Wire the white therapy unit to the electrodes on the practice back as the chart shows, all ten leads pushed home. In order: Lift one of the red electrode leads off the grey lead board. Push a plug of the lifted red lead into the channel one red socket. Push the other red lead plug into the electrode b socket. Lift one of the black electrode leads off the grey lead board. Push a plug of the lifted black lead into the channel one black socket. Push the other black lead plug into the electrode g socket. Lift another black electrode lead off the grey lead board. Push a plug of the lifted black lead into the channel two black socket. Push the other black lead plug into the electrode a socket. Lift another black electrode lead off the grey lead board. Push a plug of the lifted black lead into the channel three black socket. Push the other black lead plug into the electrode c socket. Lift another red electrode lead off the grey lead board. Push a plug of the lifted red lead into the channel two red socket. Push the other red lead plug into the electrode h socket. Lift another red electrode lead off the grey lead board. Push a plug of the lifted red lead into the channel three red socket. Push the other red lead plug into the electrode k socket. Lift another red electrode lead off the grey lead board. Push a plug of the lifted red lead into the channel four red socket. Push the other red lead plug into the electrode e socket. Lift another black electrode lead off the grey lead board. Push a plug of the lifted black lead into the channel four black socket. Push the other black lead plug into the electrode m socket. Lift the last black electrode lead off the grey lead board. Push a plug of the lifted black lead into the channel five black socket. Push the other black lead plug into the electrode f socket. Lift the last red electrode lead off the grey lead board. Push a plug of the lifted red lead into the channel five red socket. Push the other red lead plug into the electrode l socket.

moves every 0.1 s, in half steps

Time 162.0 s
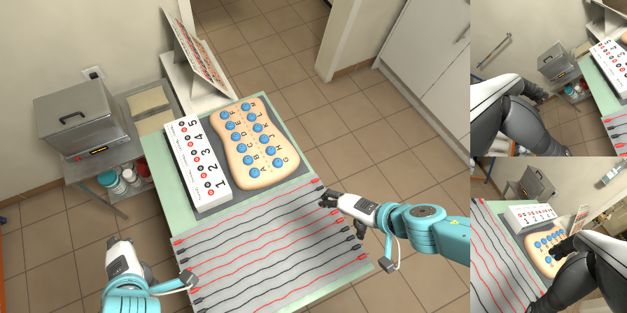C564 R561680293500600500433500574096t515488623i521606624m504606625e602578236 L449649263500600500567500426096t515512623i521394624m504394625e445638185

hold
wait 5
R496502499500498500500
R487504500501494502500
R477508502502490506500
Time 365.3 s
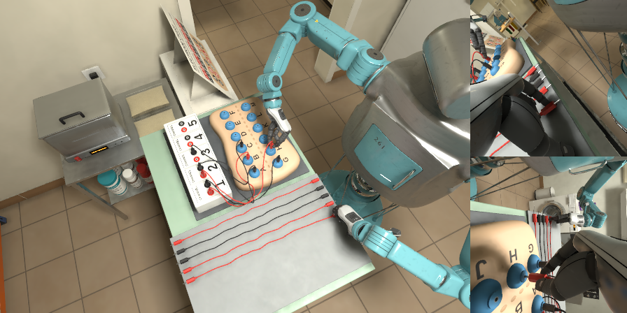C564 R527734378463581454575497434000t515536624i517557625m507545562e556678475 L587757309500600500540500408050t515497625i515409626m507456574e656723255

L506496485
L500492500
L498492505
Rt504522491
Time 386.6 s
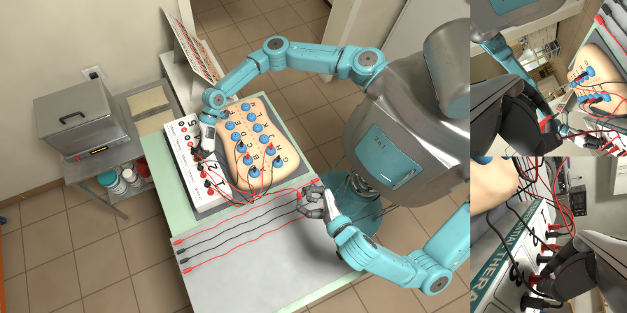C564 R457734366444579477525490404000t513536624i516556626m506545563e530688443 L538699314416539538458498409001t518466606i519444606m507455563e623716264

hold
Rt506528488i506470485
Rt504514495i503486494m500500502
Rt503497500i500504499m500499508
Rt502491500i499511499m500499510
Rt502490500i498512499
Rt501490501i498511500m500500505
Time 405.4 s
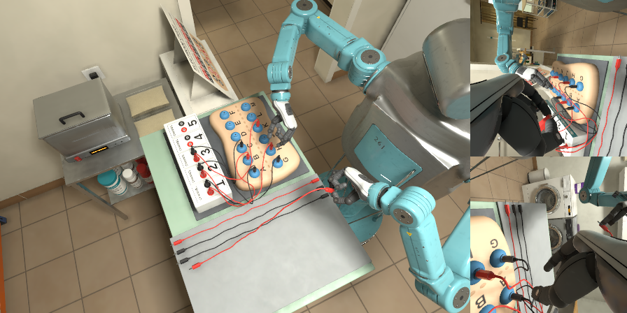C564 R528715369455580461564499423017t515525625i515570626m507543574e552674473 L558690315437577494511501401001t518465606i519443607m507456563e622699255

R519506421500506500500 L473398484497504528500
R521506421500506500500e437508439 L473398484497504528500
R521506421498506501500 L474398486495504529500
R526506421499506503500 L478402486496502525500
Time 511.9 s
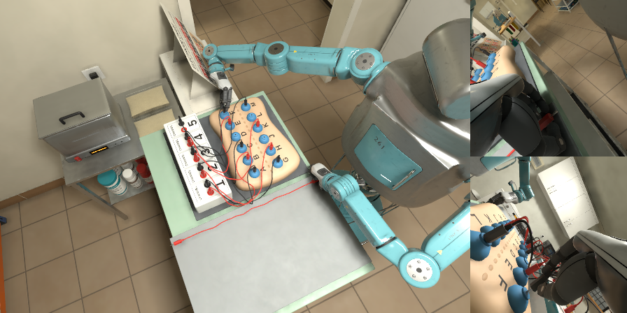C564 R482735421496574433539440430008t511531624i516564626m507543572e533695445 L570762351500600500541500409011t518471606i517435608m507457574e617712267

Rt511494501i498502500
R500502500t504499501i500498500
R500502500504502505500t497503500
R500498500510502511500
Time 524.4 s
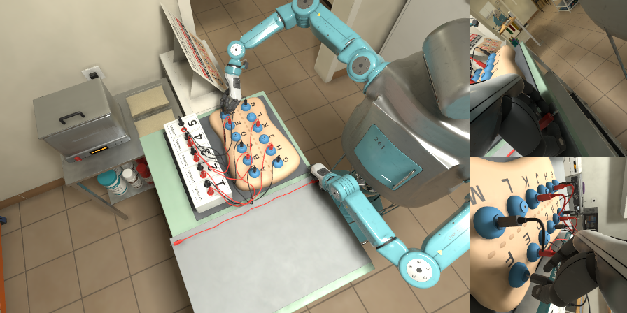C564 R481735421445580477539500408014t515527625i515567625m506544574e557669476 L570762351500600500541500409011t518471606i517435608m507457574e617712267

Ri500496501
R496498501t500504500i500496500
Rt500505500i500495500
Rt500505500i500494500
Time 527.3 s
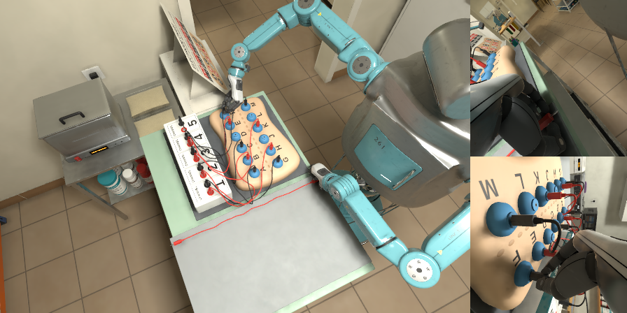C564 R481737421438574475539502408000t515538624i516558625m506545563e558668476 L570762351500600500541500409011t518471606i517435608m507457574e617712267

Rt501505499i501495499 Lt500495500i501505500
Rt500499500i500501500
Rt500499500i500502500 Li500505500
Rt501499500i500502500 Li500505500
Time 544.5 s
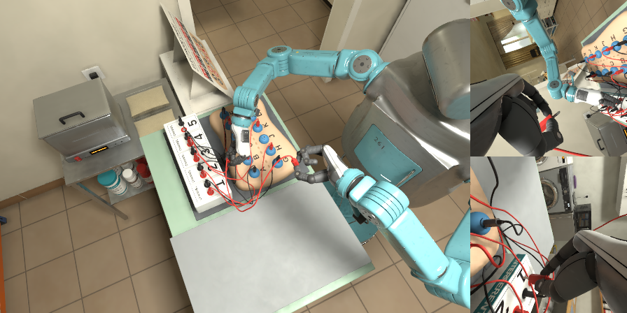C564 R485719355444579477534497406000t516535624i516556625m506545563e535699447 L529661323413544520476498403000t519465607i519443608m507456563e613675257

R421478576500518500500 L481556519498516507500
R421478576500518500500 L481558519498514507500
R420480574500518500500 L479558520500514506500
R421482576499518498500 L479558520499516504500
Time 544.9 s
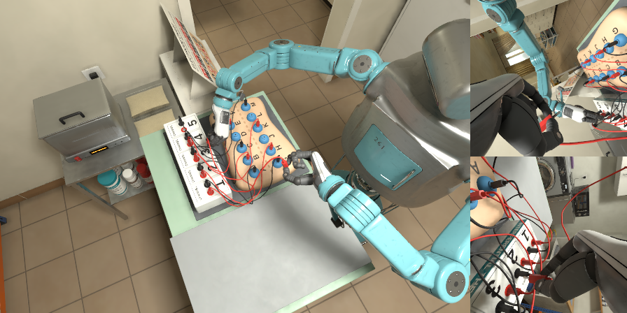C564 R468714372441580484522497402000t516535624i516556625m506545563e536695451 L525673328413540530466496406000t519465607i519443608m507456563e610685261

R421484576501516497500 L479558520498516505500e488532521
R422488574500514500500 L479558520498516507500e489532523
R426502572500512500500 L481558519500514506500e488534525
R432520568 L482558521499514504500e486532528
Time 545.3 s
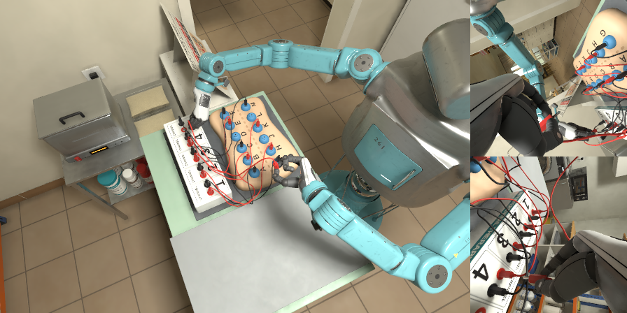C564 R452712388441580490512496401000t516535624i516556625m506545563e534693448 L521686332416536540455493411000t519465607i519443608m507456563e608692266

R443536556t502520493 L481556519499514504500e487528530
R457546542 L482550517499514504500
R474550524501502502500 L486542513499512504500
R489548510t502521492i504478490 L489532512499508503500
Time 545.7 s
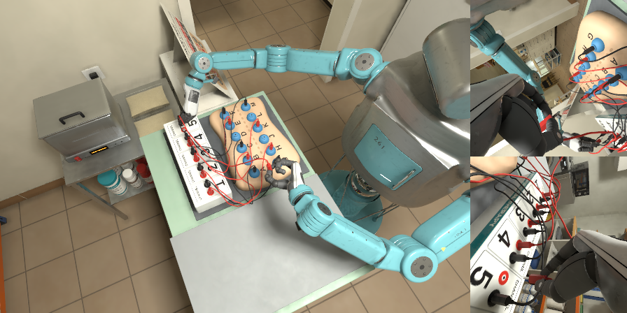C564 R442721397441580490511496401001t515535624i516556625m506545563e532694444 L517696336419534548447491416001t519465607i519443608m507456563e605697272

R497536503 L492520507499504503500
R501522502 L495512504499502503500
L498506501
hold
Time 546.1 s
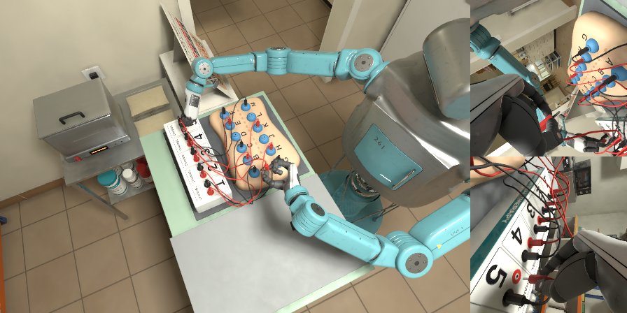C564 R442726398441580491510496401000t515535624i517556625m506545563e533696443 L516699337420533550445490417001t519465607i519443608m507456563e604699274

R500500500
hold
R500504500496500499500
R499512504487500498500
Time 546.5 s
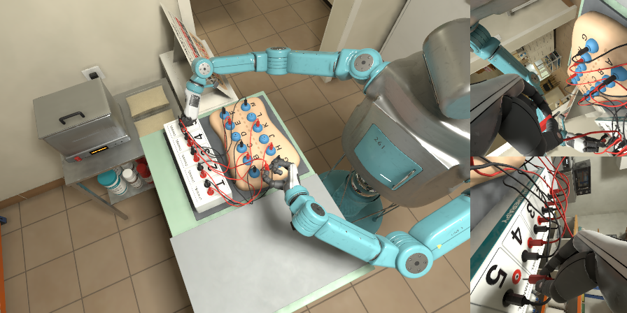C564 R442727398441580490510495401000t514535624i517556625m506545563e533696443 L516699337420533549445490417001t519465607i519443608m507456563e604699274

R500516506480500498500
R499514504487500498500
R500508500 L500500500500502500500
R501508497
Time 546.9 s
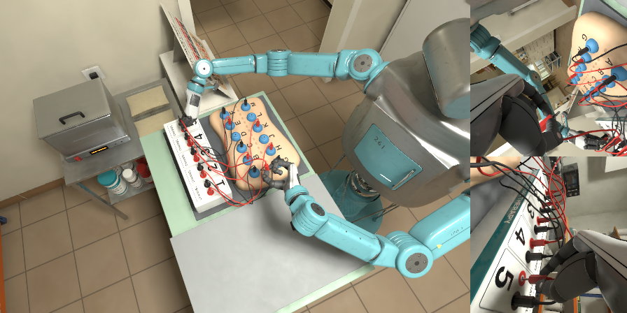C564 R442729398442579483510486402000t514535624i517556625m506545563e533699443 L516699337420533550445490417001t519465607i519443608m507456563e604699274

R500508500
hold
hold
R500508500
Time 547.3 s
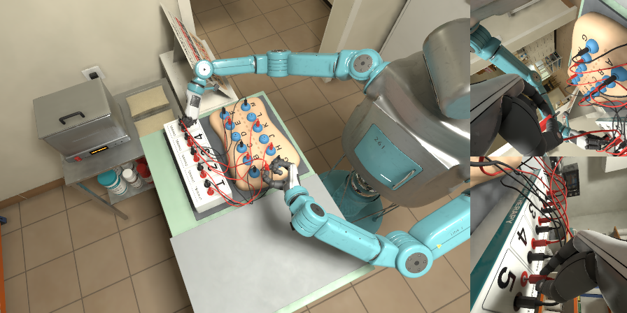C564 R442730398442579483510486402000t514535624i517556625m506545563e534699443 L516699337420533550444490418001t519465607i519443608m507456563e604699274

R500516500t504528488i504471485
R499522503t505530487i505469484
R499524503t505530486i505469483
R499526504502500499500
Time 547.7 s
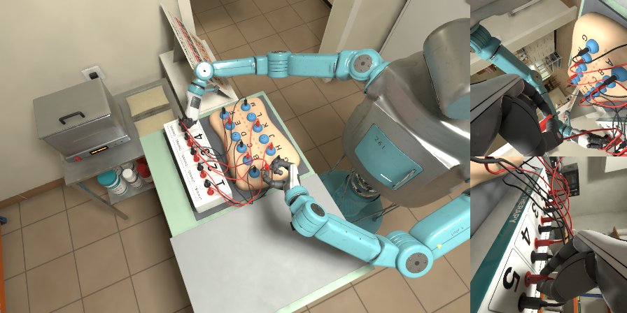C564 R442732398441579482510486402000t513536623i517556626m506545563e534700443 L517699337420533550444490418001t519465607i519443608m507456563e604699274

R499528504
Lt500488493i502512493
hold
R498512501
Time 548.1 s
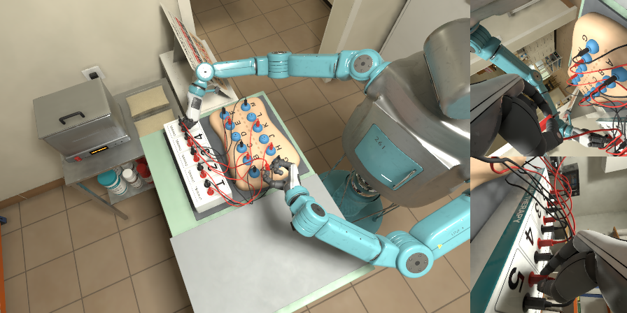C564 R442734398441579482510485402000t512536623i516556626m506545563e534701443 L517699337420533550444490418000t519465607i519443608m507456563e604699274

R498504501
R498504501
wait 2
Rt505527488i505471485
Rt504513495i502486493m500498503
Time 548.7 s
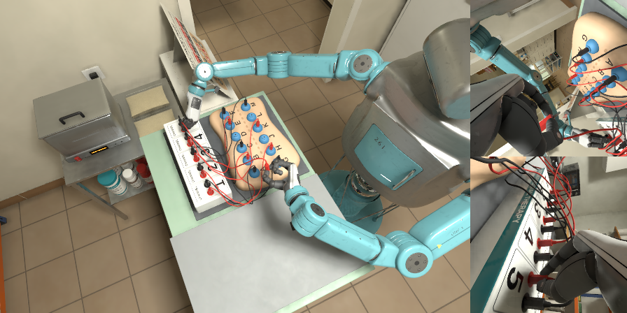C564 R442733398442579483510486402000t513536623i517556626m506545563e534700443 L516699337420533550444490418000t519465607i520443608m507456563e604699274

Rt503497500i500505499m500500506
Rt503491501i499511500m500499507
Rt503490501i499512500
Rt502491501i499510501m500500502
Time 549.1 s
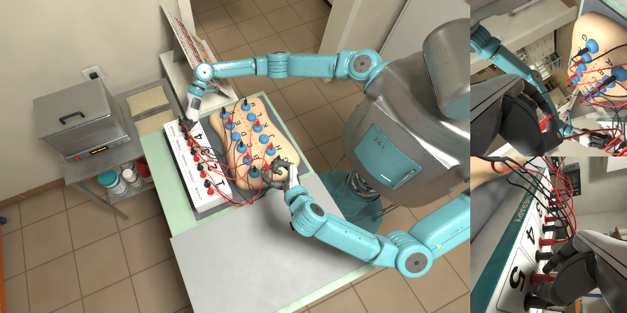C564 R442734399442579483510486401012t516528624i516566625m507543570e534701443 L516699337420533550444490418000t519465607i520443608m507456563e604699274

Rt500496500i499504500m500500502
Rt499499500m500500502
R499496498 L500500500
R502492499m500500502
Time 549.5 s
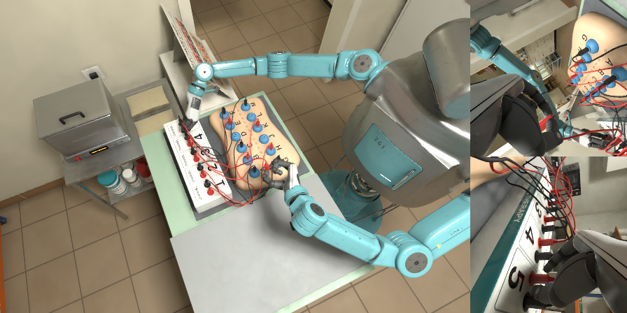C564 R442733398442579483510486401014t516526624i515568625m507543572e534700443 L516699337420533550444490418000t519465607i520443608m507456563e604699274

R504480501m500500502
R507468502
R510450503i500499500
R514436504
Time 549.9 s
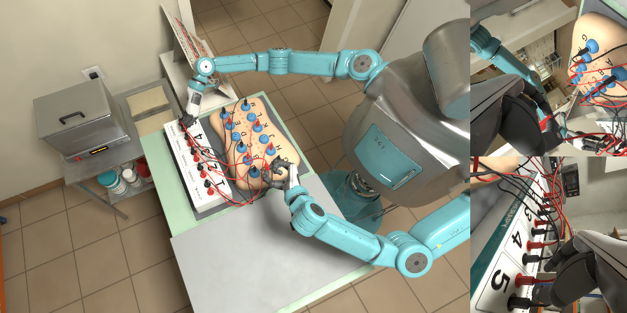C564 R444725399442579483510487401015t515526624i515568625m507543574e534698445 L516699337420533550444490418000t519465607i520443608m507456563e604699274

R518422502
R525416498e506466530
R537420485499500498500
R553434469499502496500
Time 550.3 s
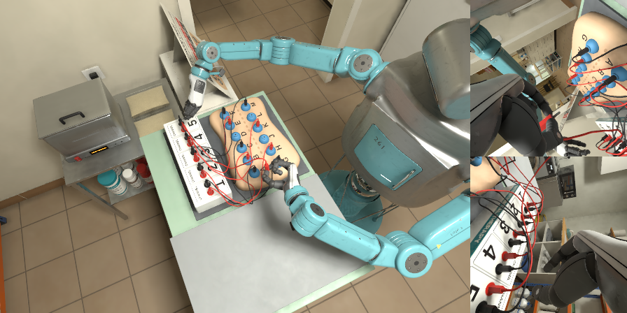C564 R451708397442580483510487401015t515526624i515568625m507543574e536692452 L516699337420533550444490418000t519465607i520443608m507456563e604699274

R568446453499504496500
R578456443496504495500
R580460438495502493500
R582462438495502493500
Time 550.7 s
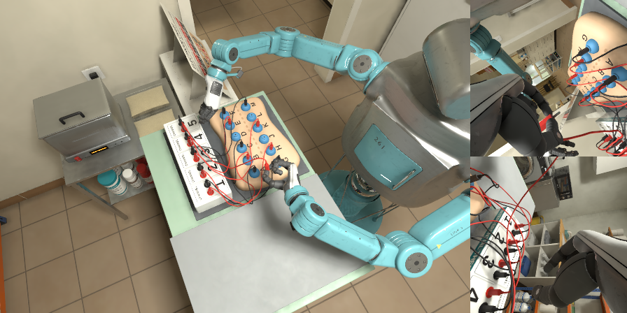C564 R467699385444582484506485401015t515526624i515568625m507543574e540688458 L516699337420533550444490418000t519465607i520443608m507456563e604699274

R581460436496504495500
R582460438496504495500
R582460438497504492500
R582460438497504492500
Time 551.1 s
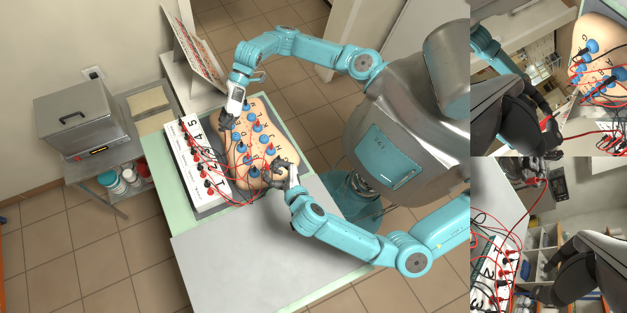C564 R485690371447583484502483402015t515526624i515568625m507543574e539686458 L516699337420533550444490418000t519465607i520443608m507456563e604699274

R582460438496504495500
R582462438496504495500
R582462438497504492500
R582460438497504492500
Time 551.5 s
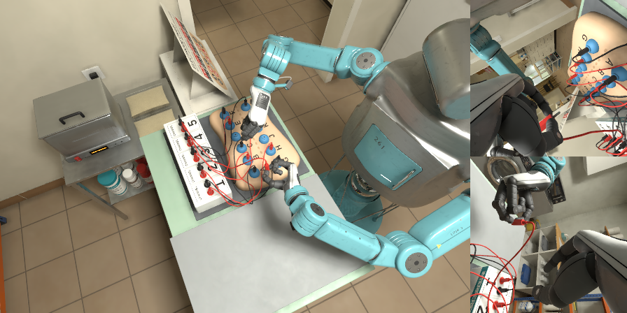C564 R503682358450585484498481402015t515526624i515568625m507543574e533687448 L516699338420533550444490418000t519465607i520443608m507456563e604699274

R582460438496504495500
R582460438496502495500
R575468440498502494500
R560484447498504494500
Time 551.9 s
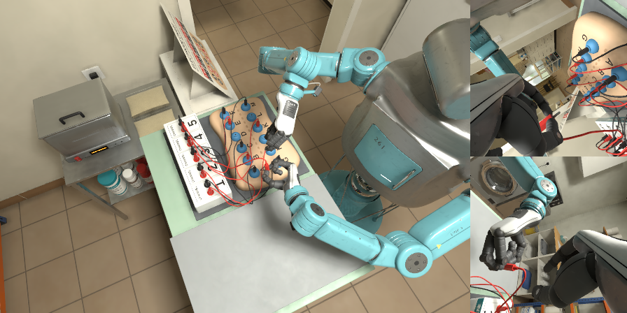C564 R519675345453587484495479402015t515526624i515568625m507543574e525683431 L516699337420533550444490418000t519465607i520443608m507456563e604699274

R537508460
R512532475
R495542487
R489536493
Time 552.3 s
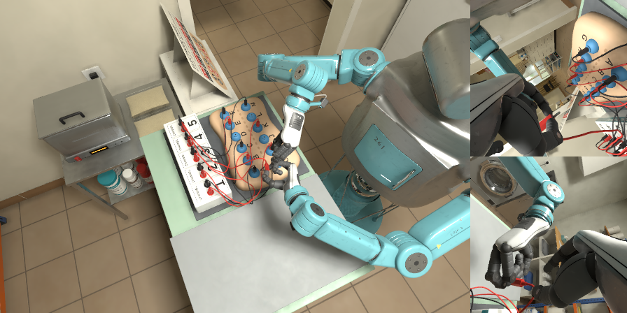C564 R521681340453587484493479403015t515526624i515568625m507543574e524685425 L516699338420533550444490418000t519465607i520443608m507456563e604699274

R492522496
R497510499
hold
hold
hold
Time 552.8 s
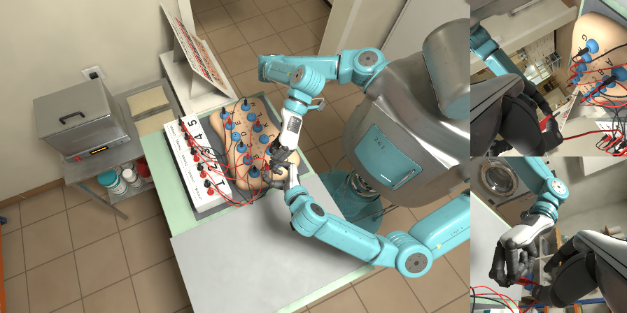C564 R521683340453587484494478403015t515526624i515568625m507543574e525687426 L516699337420533550444490418000t519465607i520443608m507456563e604699274

R497512497500502500500
R493526492e502508506
R490538491500502500500
R489540493
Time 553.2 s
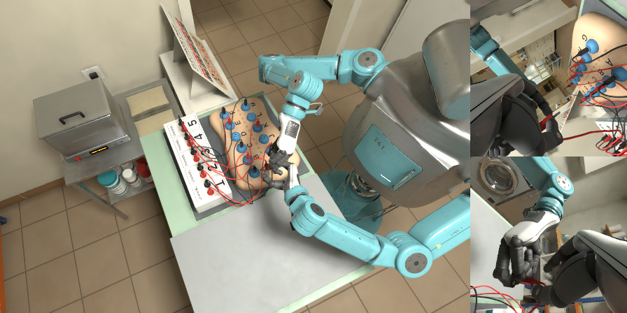C564 R519688339453587485492479403015t515526624i515568625m507543574e525689427 L516699337420533550444490418000t519465607i520443608m507456563e604699274

R492534494
R494526494
R496516495
hold
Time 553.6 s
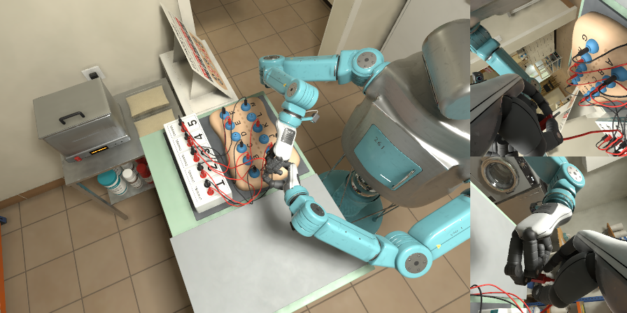C564 R518693337453587485492479403015t515526624i515568625m507543574e526692429 L516699337420533550444490418000t519465607i520443608m507456563e604699274

hold
hold
R501498502501500497500t500505500i500496500
hold
Ri500496500
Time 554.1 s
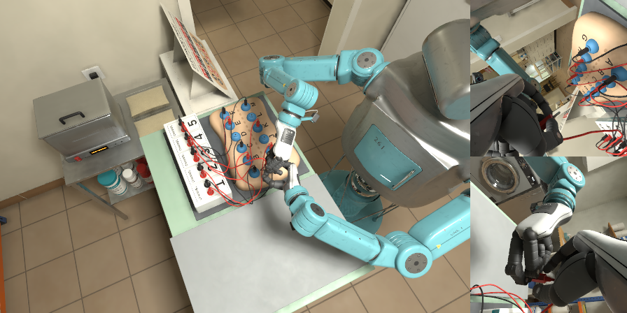C564 R518693338454588485492479403010t515529624i515565625m507543574e526692429 L516699337420533550444490418000t519465607i520443608m507456563e604699274

Rt500504500i500495500
Rt500504500
Ri501495500
Rt500504500i501495500
